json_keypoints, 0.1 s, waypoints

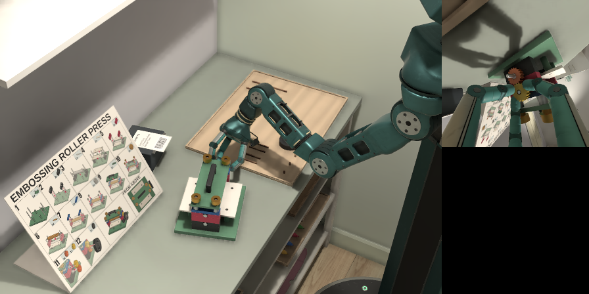R 427 -374 73, 68 42 -60, 7 78 63, 21, tips 0 -11 146, 20 12 151, -19 11 151. Base. Camera 964 875 1303, -30 -70 -65, -92 39 1
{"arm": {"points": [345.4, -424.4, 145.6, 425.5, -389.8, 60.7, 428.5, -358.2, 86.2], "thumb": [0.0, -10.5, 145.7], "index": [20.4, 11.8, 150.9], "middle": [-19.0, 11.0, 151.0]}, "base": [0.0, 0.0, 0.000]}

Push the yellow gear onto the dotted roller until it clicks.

{"arm": {"points": [345.6, -426.3, 146.1, 425.7, -385.4, 65.6, 427.4, -365.5, 81.5], "thumb": [0.0, -10.1, 145.9], "index": [1.9, 1.6, 141.6], "middle": [-0.8, 0.0, 141.0]}}
